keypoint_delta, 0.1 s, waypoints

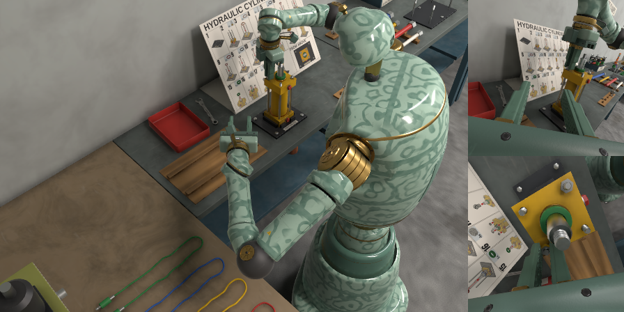R 86 1057 1370, 0 100 -1, 46 -1 -89, 12. L -18 1036 1113, 5 3 100, 100 0 -5, 44. Base. Camera 1271, -3 73 68, 100 4 0

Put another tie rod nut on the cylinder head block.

R500501500519501491481501509 L499500500500500500500500499 B500500500
